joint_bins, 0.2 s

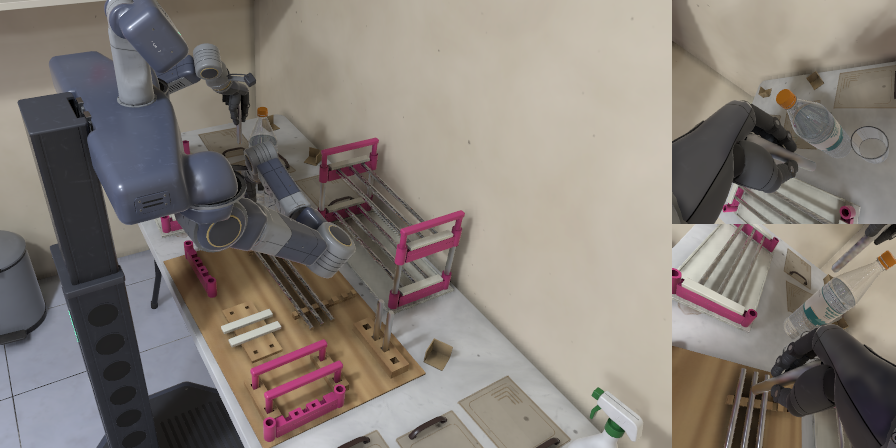R joints -4 56 -78 93 45 -65 18, 333 198 922, 1 1 -100, 28 96 1, 8, tips 14 35 124, 24 56 125, 6 59 125, -10 43 56, -22 42 51. L joints 87 73 -68 125 51 -102 60, 385 393 1068, 1 0 -100, -77 -63 -1, 8, tips 15 -35 124, 24 -57 125, 6 -58 125, -10 -42 56, -22 -42 51. Torso joints 609. Base. Camera -189 -1029 1868, 43 67 -61, 86 -51 6

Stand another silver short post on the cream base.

96 137 136 94 137 142 119 0 128 128 128 128 128 128 128 128 128 128 128 128 128 128 128 143 127 128 112 123 134 122 0 128 128 128 128 128 128 128 128 128 128 128 128 128 128 128 128 128 128 128
